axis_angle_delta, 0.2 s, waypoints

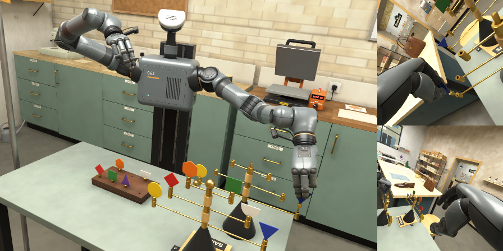R 552 -3 469, 26 45 -85, 83 34 44, 46, tips 17 16 123, 26 78 124, 6 78 124, -13 40 67. L 707 590 201, 11 25 -96, -99 15 -7, 0, tips 16 -38 123, 24 -52 125, 6 -53 124, -14 -43 56. Camera 1489 381 645, -92 -16 -35, -21 97 10

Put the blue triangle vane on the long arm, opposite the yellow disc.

right position: 0.1 -0.1 0.0; gripper: 4.7; thumb: 0.0 -0.1 0.0; index: 0.0 0.0 0.0; middle: 0.0 0.0 0.0; ring: 0.0 0.0 -0.1
left position: 0.0 -0.1 -0.9; rotation: -0.50 0.58 -0.65 0.2; gripper: 0.0; thumb: 0.1 -1.0 -0.3; index: -0.1 0.6 -0.2; middle: 0.0 0.3 -0.1; ring: 0.0 0.0 0.0
